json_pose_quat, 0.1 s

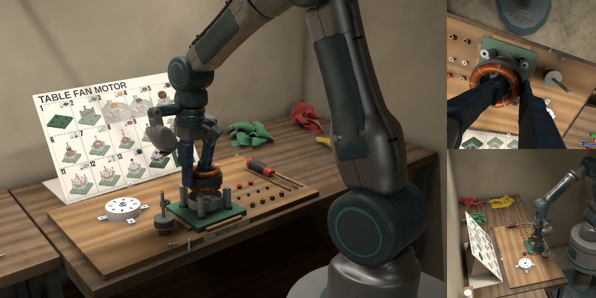R 480 101 114, 2 6 -100, -5 100 6, 23. Base. Camera -441 611 579, 78 -51 -35, -56 -83 -2
{"arm": {"position": [0.480, 0.101, 0.114], "rotation": [0.009, -0.026, 0.999, 0.030], "gripper": 0.023}, "base": [0.000, 0.000, 0.000]}

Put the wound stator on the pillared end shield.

{"arm": {"position": [0.480, 0.100, 0.109], "rotation": [0.011, -0.025, 0.999, 0.042], "gripper": 0.012}}
